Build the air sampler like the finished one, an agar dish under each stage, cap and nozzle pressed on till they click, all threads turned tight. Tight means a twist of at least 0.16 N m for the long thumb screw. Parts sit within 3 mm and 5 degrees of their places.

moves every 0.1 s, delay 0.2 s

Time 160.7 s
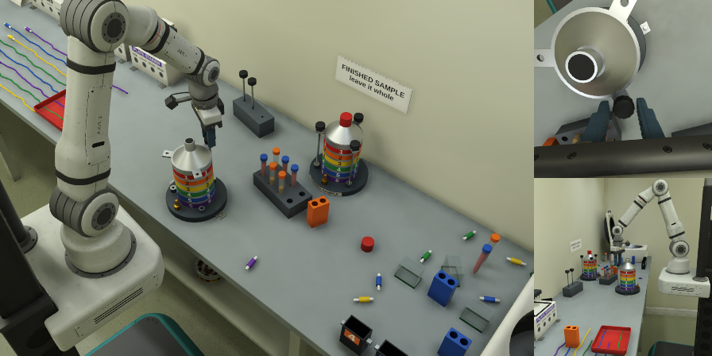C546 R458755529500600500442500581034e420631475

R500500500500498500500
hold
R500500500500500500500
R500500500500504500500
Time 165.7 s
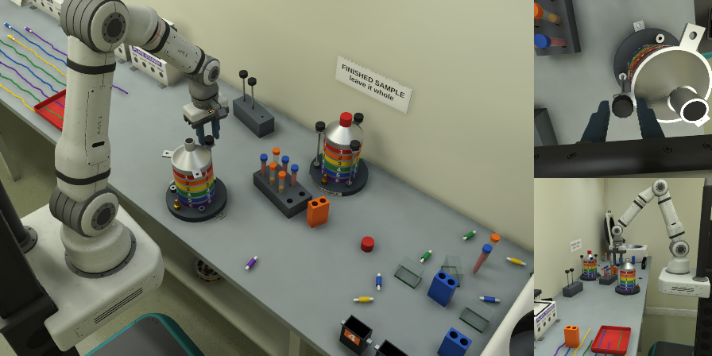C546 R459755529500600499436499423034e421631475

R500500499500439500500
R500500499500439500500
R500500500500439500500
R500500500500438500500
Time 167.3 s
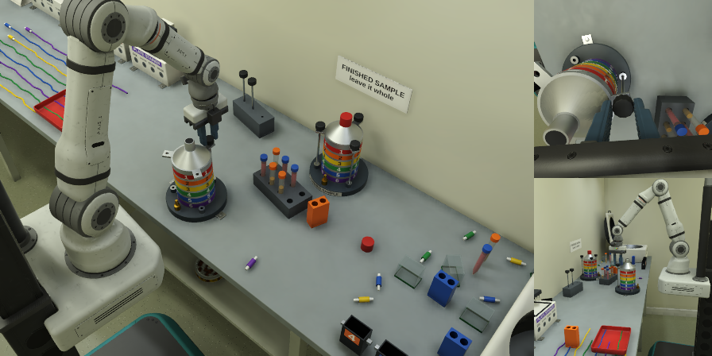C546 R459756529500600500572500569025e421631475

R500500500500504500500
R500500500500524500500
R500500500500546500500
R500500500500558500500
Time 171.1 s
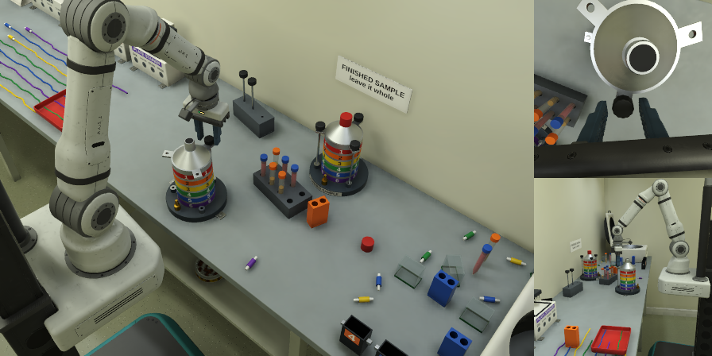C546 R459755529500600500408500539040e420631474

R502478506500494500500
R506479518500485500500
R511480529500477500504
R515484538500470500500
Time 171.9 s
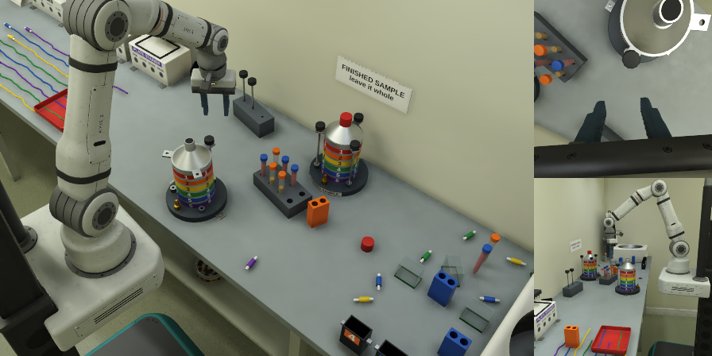C546 R465742547499600500400499490044e424634482

R517498545501464499500
R516499545501463500500
R517501544501463500500
R517503544500464500500
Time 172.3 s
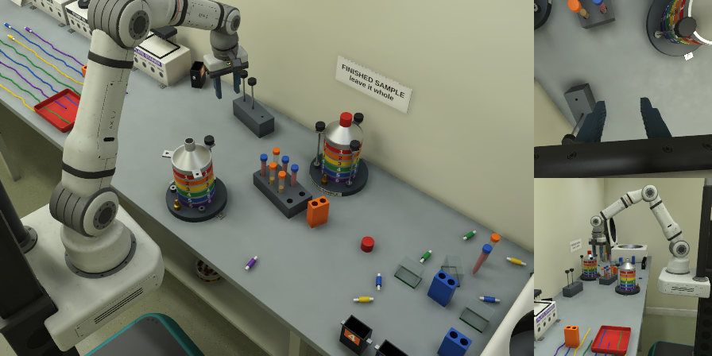C546 R472740565500600500418500443044e430642495

R517504545500464500500
R517506545501463500500
R517509544501464500500
R515513540501467499500
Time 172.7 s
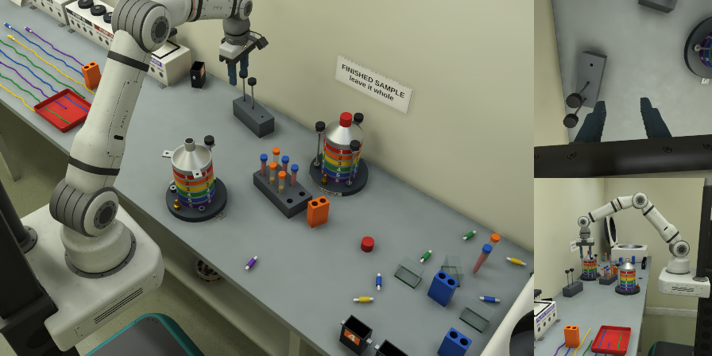C546 R479742584499600499457499410044e436655509

R513516535501471499500
R509517524501480500500
R506515514500488500500
R502509506
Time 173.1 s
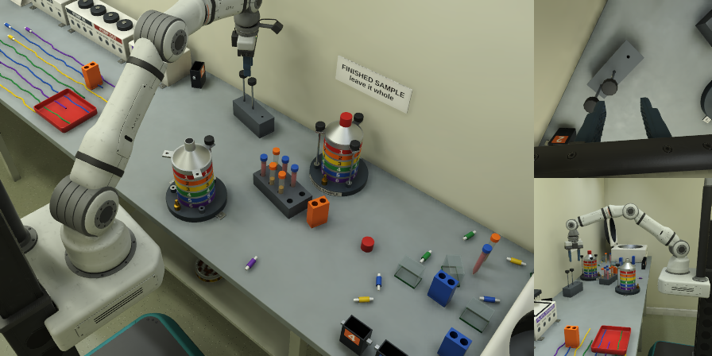C546 R485747599500600500500500400044e442671520

R500503502
hold
hold
R501508499
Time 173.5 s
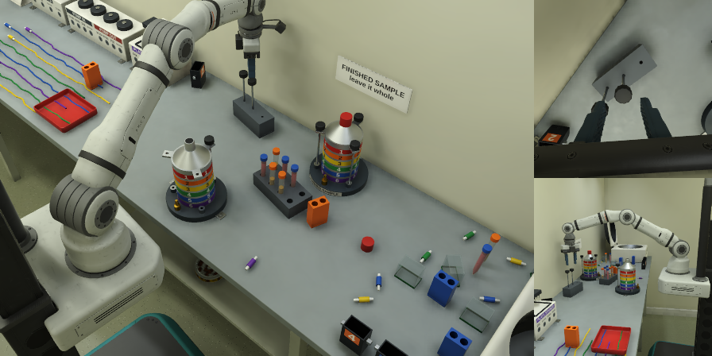C546 R486751602500600499507499400044e442674522

R501516499
R501520499
R501519500501500500500
R500516500
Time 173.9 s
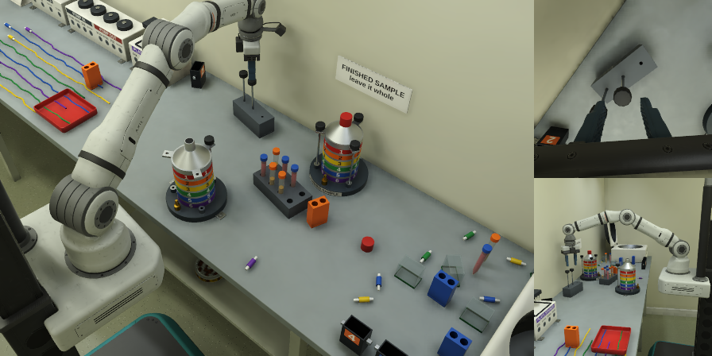C546 R486755601500600499507499400044e443675522

R500513500500500500460
R500507500500500500460
R500503500500500500460
R500499500500500500461
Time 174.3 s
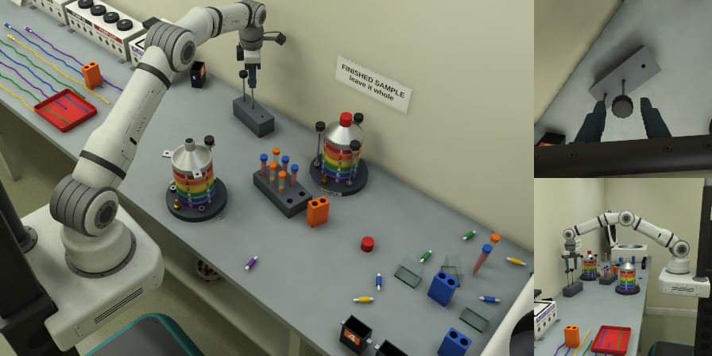C546 R486761601500600500507500400043e443677523

hold
hold
R500498499
R500491499
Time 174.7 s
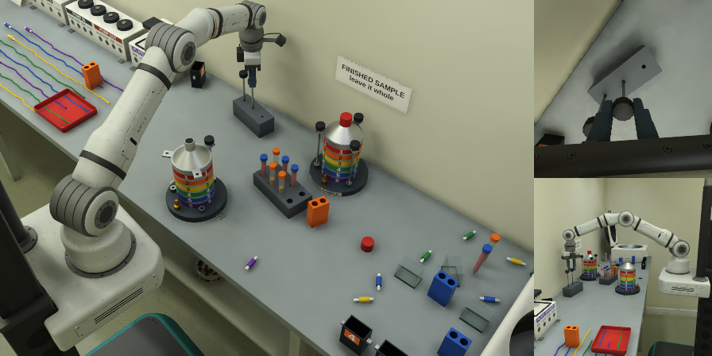C546 R486762602500600500507500400025e443677523

R500482500
R500469500
R499460499
R497459496
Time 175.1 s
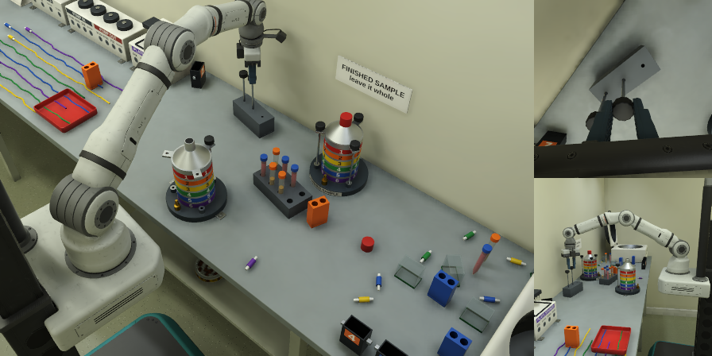C546 R487755602500600500507500400025e443675522

R494463491500499500500
R486467479
R477466467500498500500
R469466456500497500500
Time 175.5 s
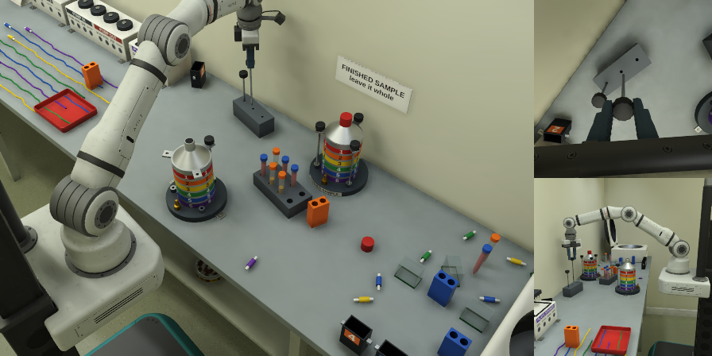C546 R484740598500600500508500400025e440666517

R466467451500497500500
R465471448499497500500
R465473447499497500500
R464475447499497500500
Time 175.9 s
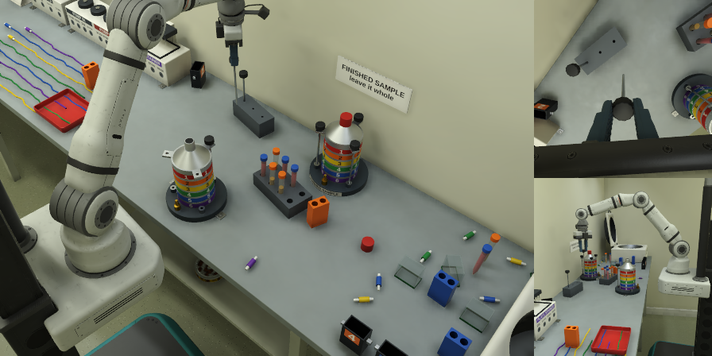C546 R471727579500600500512500401025e429644499

R464477447500497501500
R463478446499496501500
R463480446499496501500
R462481446499497500500
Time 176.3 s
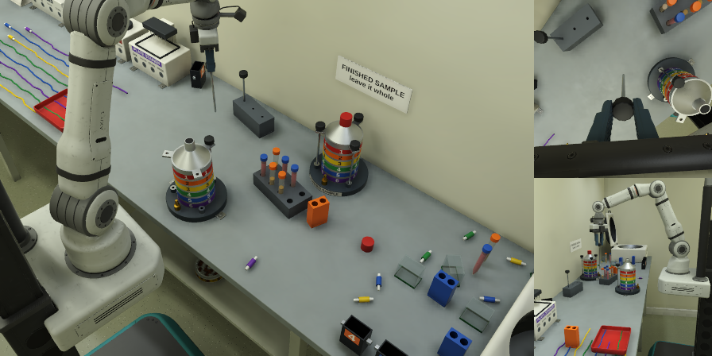C546 R456717557500600500517500401025e416631477

R462483445500497500500
R463486445500497500500
R464491447499497501500
R470499455499497501500
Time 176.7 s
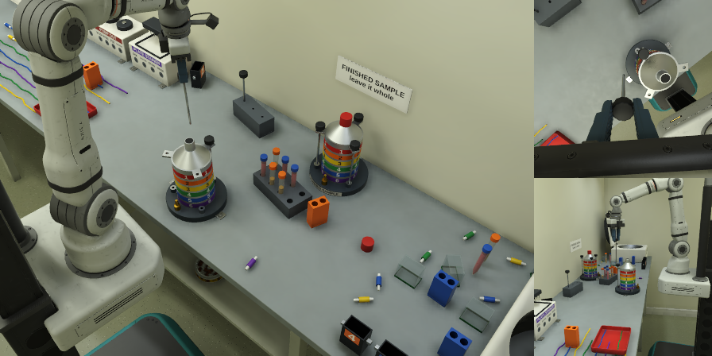C546 R441710534501600501521501402025e404625453

R477506466
R487512481
R494515493499499500500
R499511499
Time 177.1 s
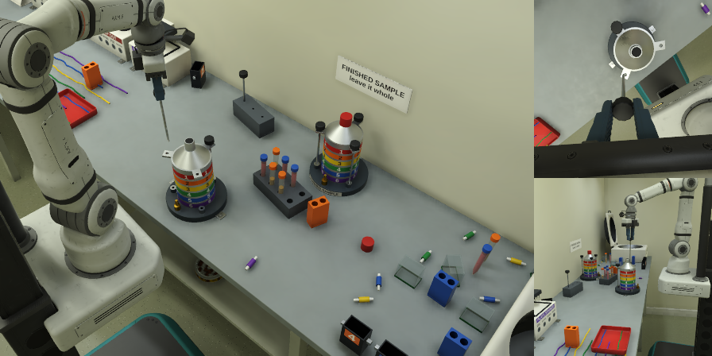C546 R431712520500600500524500403025e397625438

hold
hold
hold
R499505502
